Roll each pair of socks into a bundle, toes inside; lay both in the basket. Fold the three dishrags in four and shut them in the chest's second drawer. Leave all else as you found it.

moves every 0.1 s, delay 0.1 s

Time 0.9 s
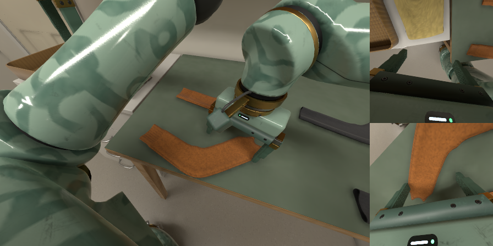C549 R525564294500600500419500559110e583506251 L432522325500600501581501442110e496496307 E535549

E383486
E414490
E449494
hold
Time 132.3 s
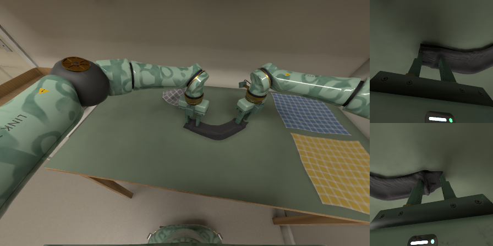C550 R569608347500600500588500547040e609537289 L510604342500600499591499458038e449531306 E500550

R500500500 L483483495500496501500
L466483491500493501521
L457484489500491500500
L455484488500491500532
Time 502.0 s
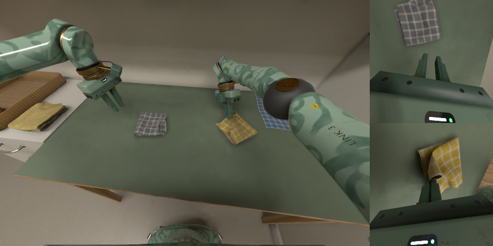C550 R554604349522585452535447423002e558542306 L439578338514599496457503410019e385528283 E500550

hold
R500499500500500500510
R500498501501500501500
R500498501
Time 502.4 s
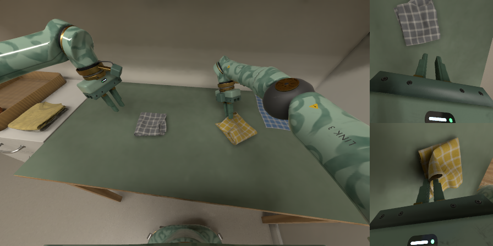C550 R554604349522585452535447423012e558542306 L439578338514599496457503410019e385528283 E500550

R500497501501500501504
R499498501502500501500
R499497501503500501505
R499496501503500501500
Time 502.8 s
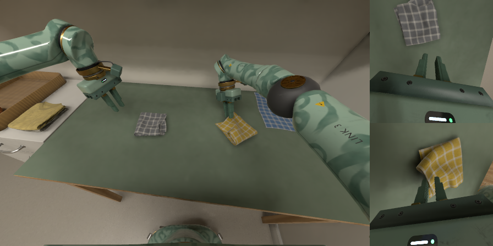C550 R554604349521586454536450421022e560541306 L439578338514599496457503410019e385528283 E500550

R499496502503500501505
R499496502503500501500
R499496501503500502500
R499494501504500502500
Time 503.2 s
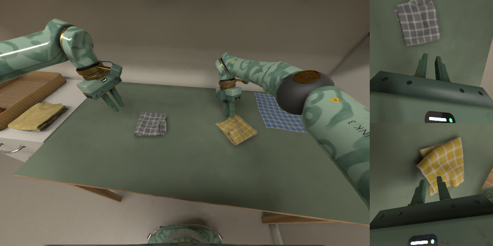C550 R554602350520589458537454419026e565538306 L439578338514599496457503410019e385528283 E500550

R500492500504500502500
R500490500505500502500
R500490500505500503504
R500490500505500503500
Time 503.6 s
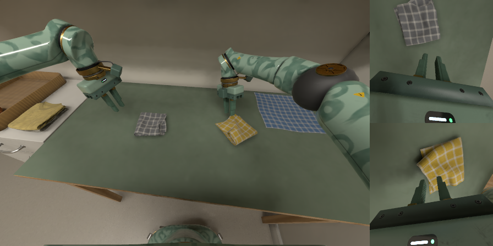C550 R554599351517592464538460417026e571534306 L439578338514599496457503410019e385528283 E500550

R500490500505500503503
R501489497506501503500
R503488494508501504503
R504487492509500504500
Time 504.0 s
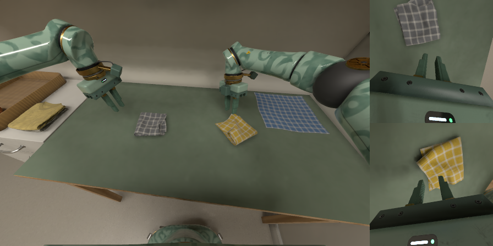C550 R554595350513595472539469413037e580531304 L439578338514599496457503410019e385528283 E500550

R504487491509500504503
R503487492508500504500
R503488493508500504500
R502492495
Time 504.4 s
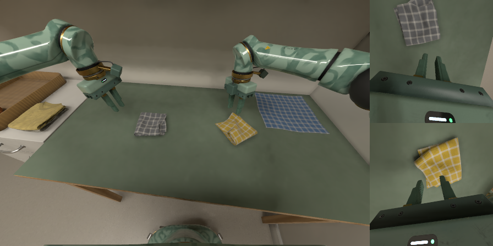C550 R555590347507599485541483410040e593528299 L439578338514599496457503410019e385528283 E500550

hold
hold
R500500500500500500500
R501500497
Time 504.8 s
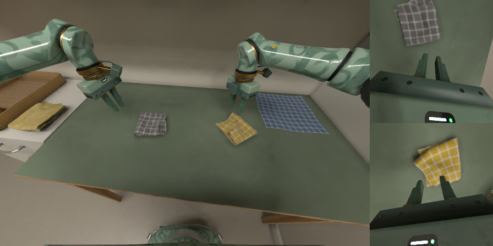C550 R556589347506599487541486410040e597528297 L439578338514599496457503410019e385528283 E500550

R505504488502500501500
R508509478505500502500
R511512472506500503500
R511511471506500503500
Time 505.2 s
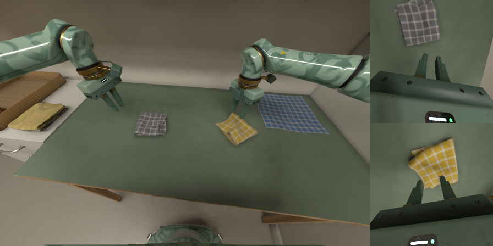C550 R558591341504600492541491409040e603530294 L439578338514599496457503410019e385528283 E500550

R511511471506500503500
R511511472506500503503
R511512472505500503500
R510511473505500503500
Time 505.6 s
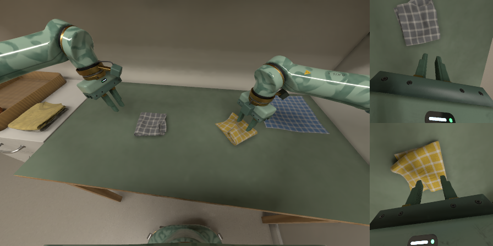C550 R562596329500600501542501409043e616534284 L439578338514599496457503410019e385528283 E500550

R506506484
R502502493
hold
hold
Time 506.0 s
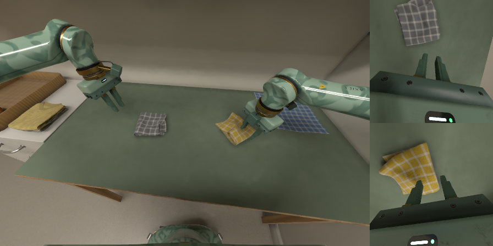C550 R564599323498600505542505409043e622536277 L439578338514599496457503410019e385528283 E500550

R500504500
R500508500
R500511500
R500511500
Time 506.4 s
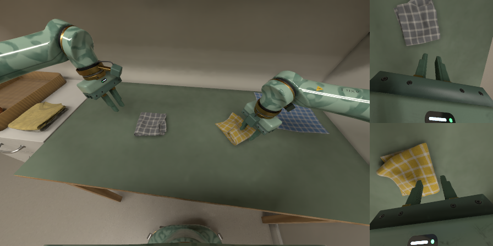C550 R564601323498600505542505409043e622537277 L439578338514599496457503410019e385528283 E500550

R500510500
R500510500
R500511500
R500510499
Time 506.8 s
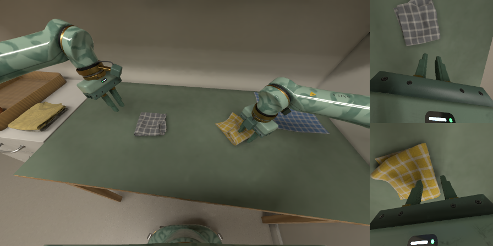C550 R564606323498600504542505409043e622539277 L439578338514599497457503410019e385528284 E500550

R500505499
hold
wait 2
R500501500
R500503500
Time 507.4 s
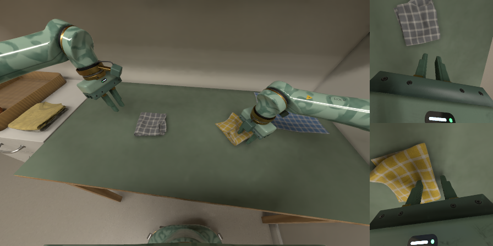C550 R564608323498600505542505409043e622541277 L439578338514599496457503410019e385528283 E500550

R500504499
R500503499
hold
R500501500
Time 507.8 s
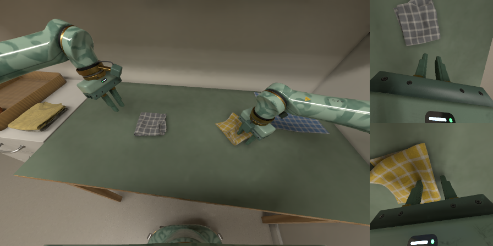C550 R564609323498600505542505409043e621541277 L439578338514599496457503410019e385528283 E500550

R500502500
R500503499
R500502500500501500494
R499502501
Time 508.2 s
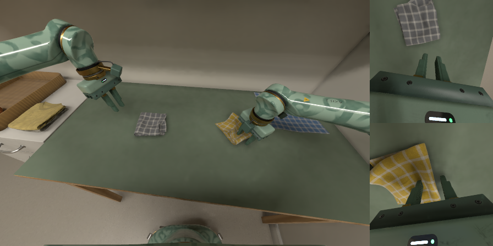C550 R564610324498600505542505409042e621542277 L439578338514599497457503410019e385528284 E500550

R499503501500500500495
R499502502
R499502501499500500495
R499502502
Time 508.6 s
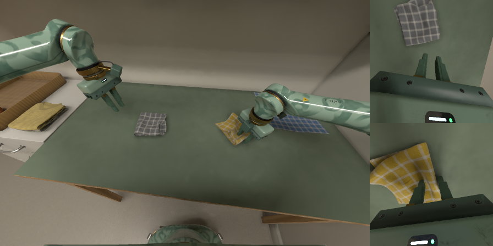C550 R564610324498600505541506409032e621542278 L439578338514599497457503410019e385528284 E500550

R499502502499500500493
R499502502
R499502501500500500495
hold
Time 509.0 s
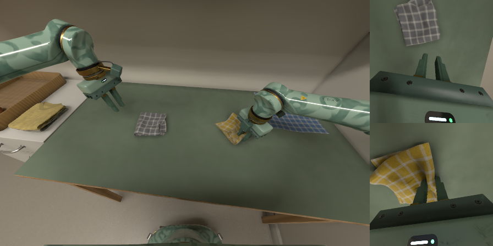C550 R563610325498600505541505409020e620542279 L439578338514599497457503410019e385528284 E500550

R500502501
hold
R500501500500500500493
hold
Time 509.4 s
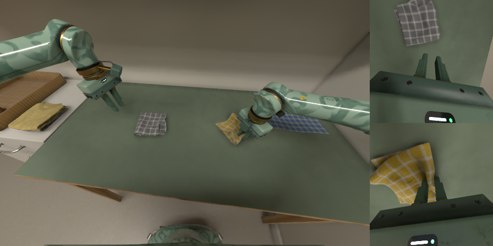C550 R563610325498600505541505409012e620542279 L439577338514599497457503410019e385528284 E500550

R500502501
hold
R500502501500500500496
hold
R500502501500500500495
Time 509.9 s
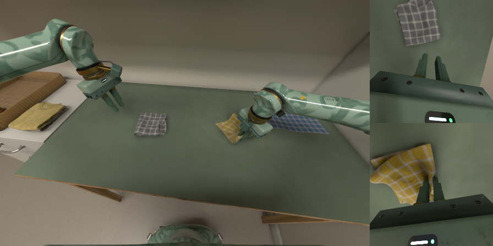C550 R563610325498600505541505409010e620542279 L439577338514599497457503410019e385528284 E500550

R500502501500500500495
hold
hold
R500501501
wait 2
R499502500
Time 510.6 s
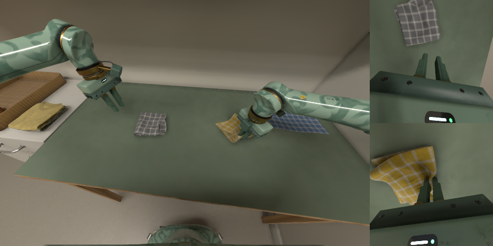C550 R563610325498600504541505409008e620542279 L439577338514599497457503410019e385528284 E500550

hold
hold
hold
R500497501
R500492501
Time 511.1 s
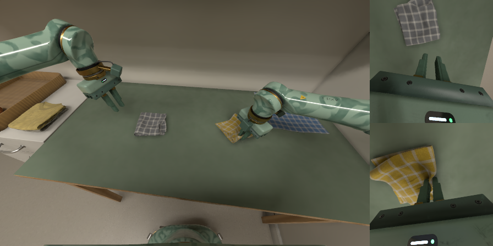C550 R563610325498600504541505409008e620542279 L439577338514599497457503410019e385528284 E500550

R499487501
R499485501499500500500
R499484502498500499500
R499484503498500499500
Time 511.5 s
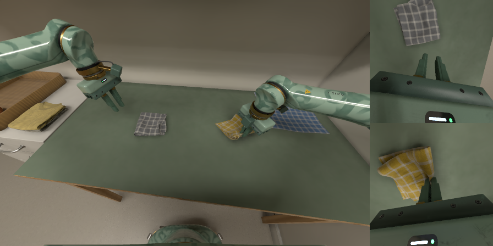C550 R563604326498600503541504409003e620540279 L439577338514599497457503410019e385528284 E500550

R499484503498500499500
R499485502498500499500
R499490501
hold
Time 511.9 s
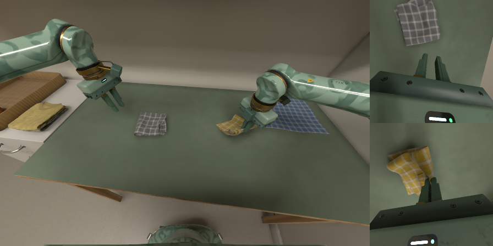C550 R563598327500600501541501409003e618536281 L439577338514599497457503410019e385528283 E500550

hold
hold
R498492503
R496483507
R496479509
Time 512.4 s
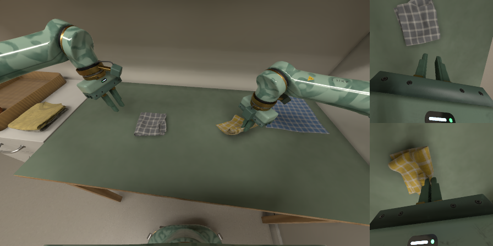C550 R562597328500600500541501409003e618535282 L439577338514599496457503410019e385528283 E500550

R496479509
R496480509499499500500
R495479508
R495479503
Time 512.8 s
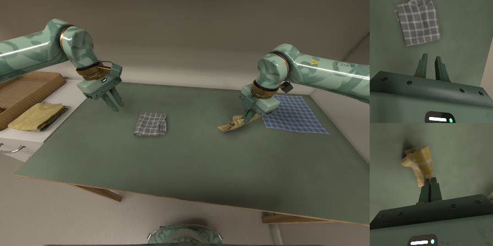C550 R560588332500600500542500409003e615531285 L439577338514599497457503410019e385528284 E500550

R494478497
R494477494
R494478494
R494478494500500499500
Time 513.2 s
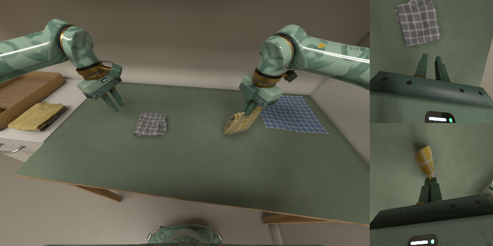C550 R558579332499600500542500409003e613527286 L439577338514599497457503410019e385528284 E500550

R494479492
R493483488500495500500
R493488484500490500500
R494491482500488500500
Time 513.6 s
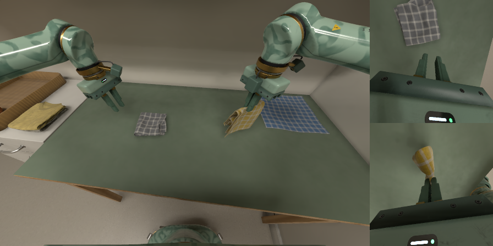C550 R555571329500600500544500410003e613522286 L439578338514599496457503410019e385528283 E500550

R494492481500488500500
R493492481500488500500
R493491481500488500500
R493491481500488500500
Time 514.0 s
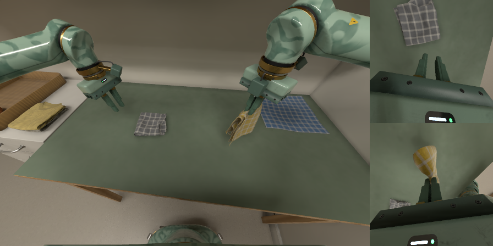C550 R552567321500600500559500419003e614520284 L439578338514599496457503410019e385528284 E500550

R493491481500489500500
R493491480499488500500
R494492482499489500500
R496495489500493500500
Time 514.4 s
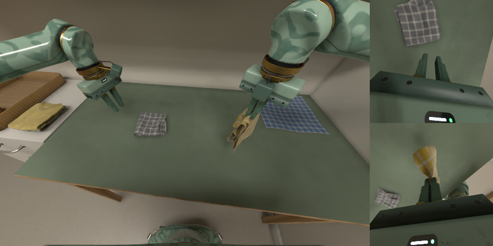C550 R549564313500600500572500431003e614518283 L439578338514599496457503410019e385528284 E500550

hold
hold
hold
hold
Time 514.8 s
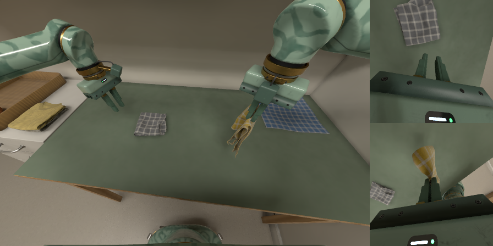C550 R548563311500600500576500435003e614517283 L439578338514599496457503410019e385528283 E500550

R500499499
hold
hold
hold
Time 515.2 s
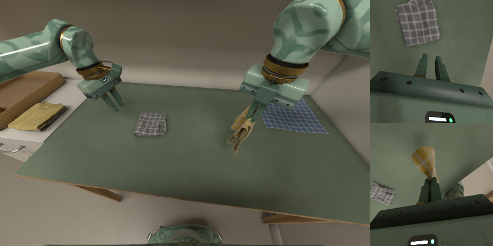C550 R548563311500600500576500435003e614517283 L439578338514599496457503410019e385528283 E500550

hold
hold
hold
hold
hold
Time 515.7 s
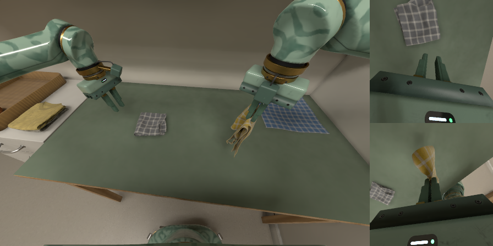C550 R548563311500600500576500435003e614517283 L439578338514599496457503410019e385528283 E500550

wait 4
B499502500
B498506500
B497510499
B496513499
B495516499
